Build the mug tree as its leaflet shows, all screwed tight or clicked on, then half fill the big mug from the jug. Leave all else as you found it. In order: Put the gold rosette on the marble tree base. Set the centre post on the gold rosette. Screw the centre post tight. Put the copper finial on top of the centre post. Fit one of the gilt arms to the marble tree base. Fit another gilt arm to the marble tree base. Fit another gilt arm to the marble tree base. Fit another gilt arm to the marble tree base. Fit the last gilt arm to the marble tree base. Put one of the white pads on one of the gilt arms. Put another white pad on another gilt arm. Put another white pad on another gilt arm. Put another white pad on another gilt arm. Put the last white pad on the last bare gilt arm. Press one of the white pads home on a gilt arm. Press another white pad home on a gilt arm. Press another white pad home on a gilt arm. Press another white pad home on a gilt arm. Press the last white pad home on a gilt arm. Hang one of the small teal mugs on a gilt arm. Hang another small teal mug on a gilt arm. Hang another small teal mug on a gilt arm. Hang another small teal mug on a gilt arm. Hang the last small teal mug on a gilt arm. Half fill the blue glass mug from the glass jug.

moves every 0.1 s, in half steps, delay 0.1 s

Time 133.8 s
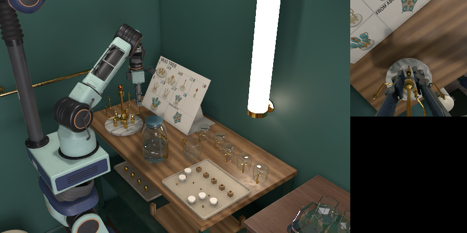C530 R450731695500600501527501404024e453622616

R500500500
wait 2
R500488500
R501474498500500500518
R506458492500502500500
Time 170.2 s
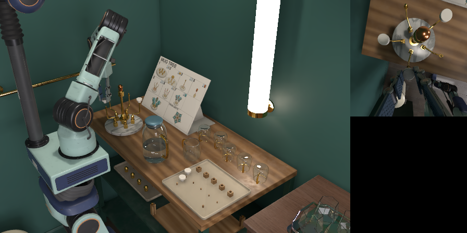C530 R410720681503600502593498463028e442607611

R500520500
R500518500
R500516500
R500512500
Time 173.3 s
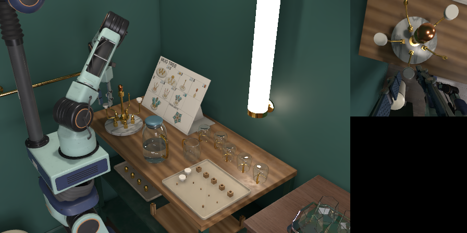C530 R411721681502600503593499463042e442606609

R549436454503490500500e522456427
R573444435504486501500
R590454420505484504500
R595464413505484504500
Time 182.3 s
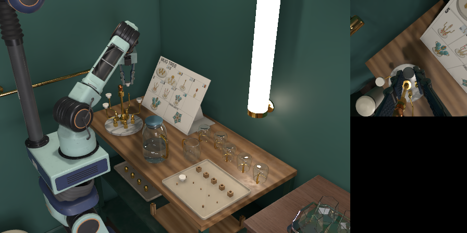C530 R436713716493597522597502523028e451620617

R501544498
R500538500
R500526500e508514503
R501518498
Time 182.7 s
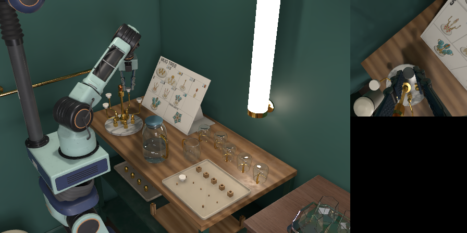C530 R436721716493597522597502523028e452623618

R501516498
R498514499
R498514499
R500508500
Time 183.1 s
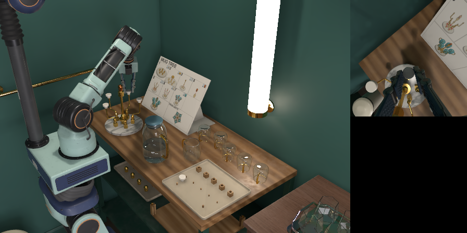C530 R436723715493597522597502523028e453624619

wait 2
R500512500
R501520498
R500526497
R501530496
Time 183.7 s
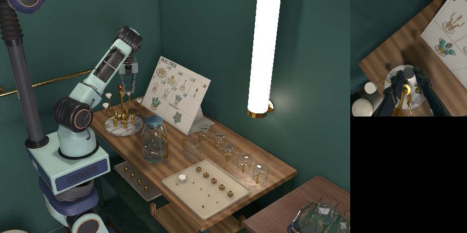C530 R436724716493597523597501523028e453625619

R499530494
hold
hold
R499520494
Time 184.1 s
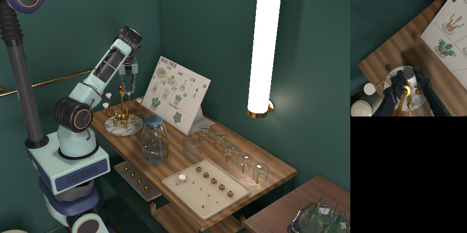C530 R436724716493597524597501523028e453625619

R499510494
R499506494
R500502497497500500514
hold
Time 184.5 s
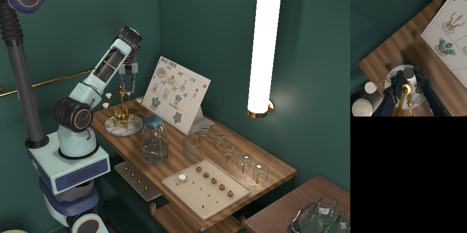C530 R436724715493597522597502523031e453624619

R500500500
hold
hold
hold
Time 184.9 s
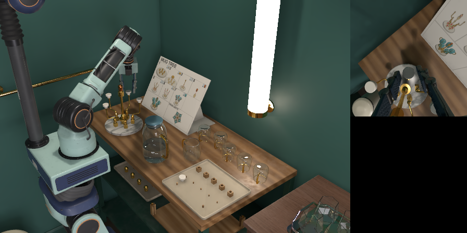C530 R436724715493597522597502523042e452624619

R502486501
R500470500
R501442498
R503418492
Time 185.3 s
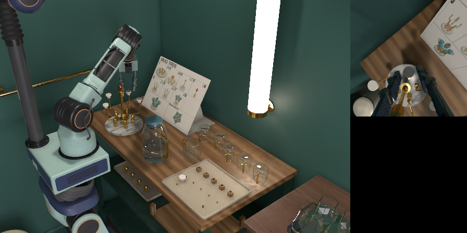C530 R436718715493597522597502523042e452621617

R510400480
R519400464497502500500e503452455
R530408443496504499500e510448440
R541426421496504499500
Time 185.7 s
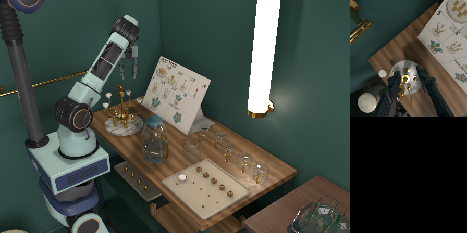C530 R440696708494597521598501522042e452610607

R552444399493504500500
R558464386493506500500
R560484380493506500500
R562498377492506501500e503458405
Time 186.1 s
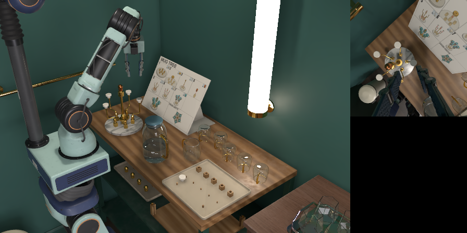C530 R452687684496598518598501518042e453597586

R563508375492506501500e500466410
R565512376492506501500e491470416
R562516377493506500500e482474424
R561520378491506498500e480478430
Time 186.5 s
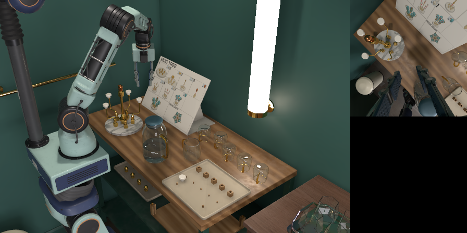C530 R465690658496599514599502513042e451590567

R562526377491506498500
R562530379493506500500
R560532383493506500500
R559536384493506500500
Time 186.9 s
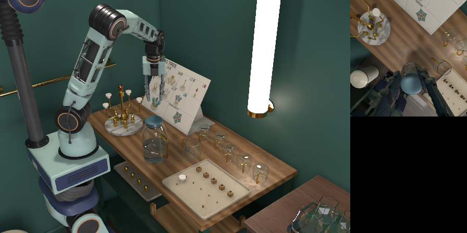C530 R477695635497599510600502509042e447587557

R559540384491506498500
R559544384491506498500e506504462
R556550387494506498500e517510460
R556560392494506498500
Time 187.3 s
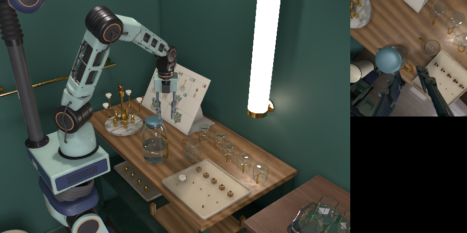C530 R492705607498600505600501504042e447587546

R551572398494506498500
R544582411494504498500
R537588427494504498500
R530594443
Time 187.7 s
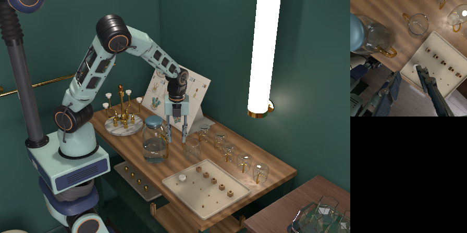C530 R502723587499600502600501500042e457594539

R521596461497502498500
R514592475e558546503
R507576488
R504556495
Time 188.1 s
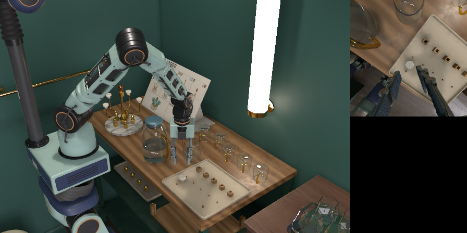C530 R505741580499600500600501500042e467601539

R502534501
R500520503
R500508500
hold
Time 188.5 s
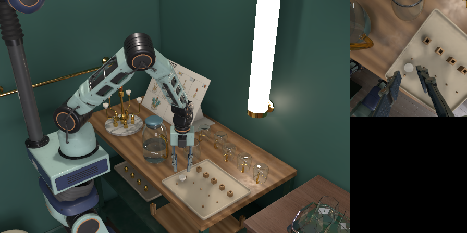C530 R506748580500600500600500499042e473606541

hold
hold
R502508501
R502518501
R502532501500502500500
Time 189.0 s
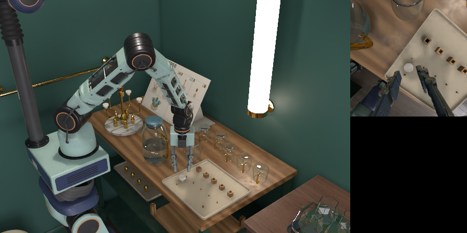C530 R506749580500600500600500499042e474607542

R502540501
R500538500
R500530500
R500520500
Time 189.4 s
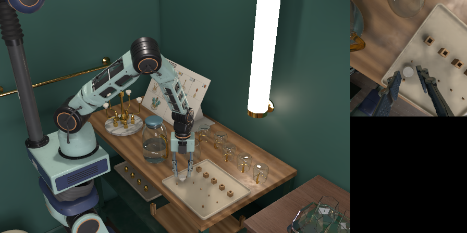C530 R506757580500600500600500499042e478612545

R500512500
R500506500
hold
hold
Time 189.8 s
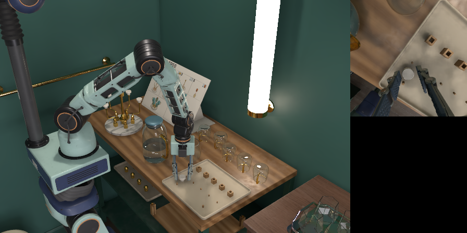C530 R506759580500600500600500499042e479613545

R500500500500500500478
hold
hold
hold
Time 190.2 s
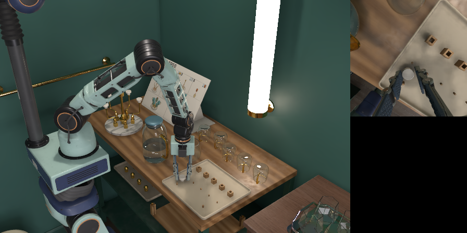C530 R506759580500600500600500499029e479613545

hold
hold
hold
R500500500500500500490
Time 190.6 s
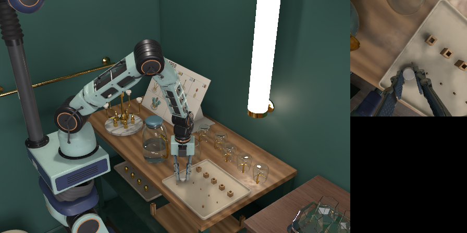C530 R506759580500600500600500499028e479613545

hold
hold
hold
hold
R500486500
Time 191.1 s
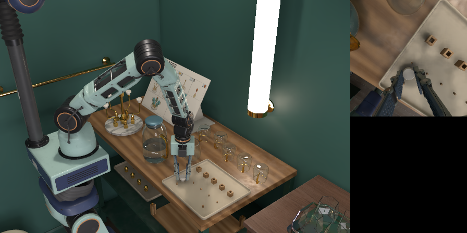C530 R506759580500600500600500499028e479613545

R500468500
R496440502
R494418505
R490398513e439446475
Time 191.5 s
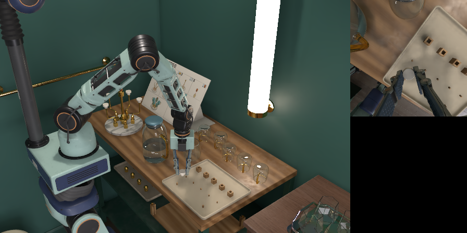C530 R505750581500600500600500499029e475608544

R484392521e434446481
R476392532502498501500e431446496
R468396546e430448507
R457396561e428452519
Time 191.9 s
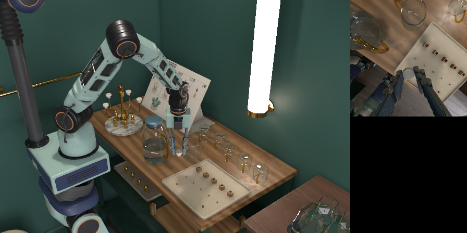C530 R501727586501600501600499499029e461596540

R447402571500498503500
R439410582500496503500
R435418591
R430428597502498501500
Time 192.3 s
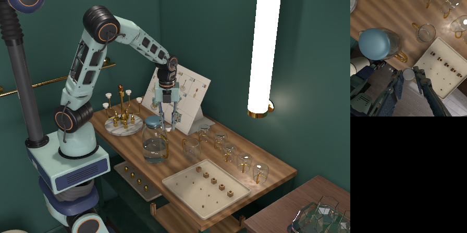C530 R489706602501600500600499501028e444586546

R428438601
R424448605503496502500
R423460607e507504528
R422476609
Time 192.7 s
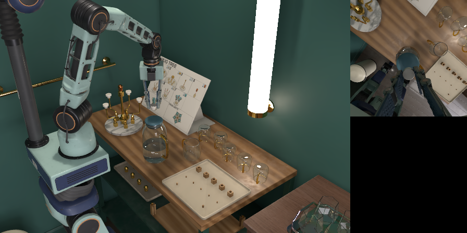C530 R471692627500600501600500503028e435582556

R420490610502496501500
R419506612
R420518610503496502500
R422530609
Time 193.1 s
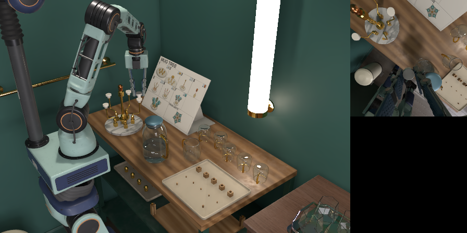C530 R453693651499600501600501506028e444587570

R424540603504498501500
R433550590503498500500e525544586
R446556572503498500500
R468554546
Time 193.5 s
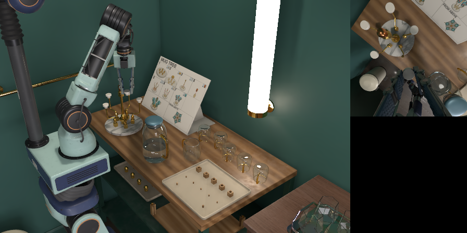C530 R438703670499600502600501507028e450597589

R486546522
R498532506
R502522501
hold
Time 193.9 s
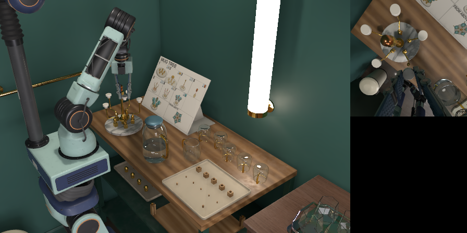C530 R437711673499600503600501507028e451600594

hold
hold
hold
R498512499
R497524498501498498500
